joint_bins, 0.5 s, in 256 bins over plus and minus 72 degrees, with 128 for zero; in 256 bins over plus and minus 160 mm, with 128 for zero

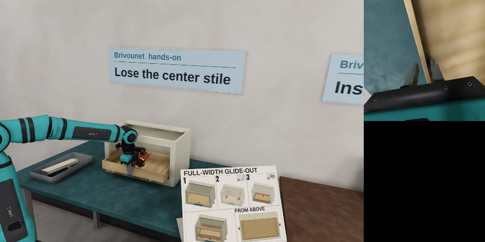R joints 37 -11 117 5 66 62, 478 -291 86, 17 -3 -99, 97 -18 17, 30. Base. Camera -608 -729 687, 96 15 -26, 16 -99 4

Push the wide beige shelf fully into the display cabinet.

137 117 141 161 99 100 69 128 128 128
